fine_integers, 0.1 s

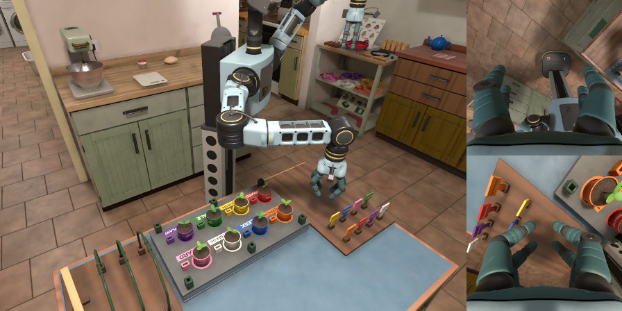R 448 -420 137, -1 0 -100, -100 -3 1, 24, tips 19 -20 131, 19 20 131, -19 20 131, -19 -20 131. L 415 186 464, 0 0 -100, 0 -100 0, 112, tips 19 66 131, 19 -66 131, -19 -66 131, -19 66 131. Base. Camera 422 -1180 753, -30 77 -57, 93 37 1
44826,-41995,13731,22558,-21857,-107,2369,1859,-2030,13119,1857,1958,13100,-1857,1999,13086,-1857,-1992,13078,41461,18565,46429,-31411,1,24,11170,1857,6610,13104,1857,-6608,13104,-1857,-6609,13104,-1857,6614,13101,0,0,0

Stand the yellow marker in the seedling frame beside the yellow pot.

46287,-42853,13135,19999,-24129,-62,2373,1859,-2053,13125,1857,1960,13103,-1857,1969,13128,-1857,-1962,13120,41499,18567,46413,-31411,0,43,11170,1857,6610,13104,1857,-6608,13104,-1857,-6608,13104,-1857,6614,13101,5,2,0
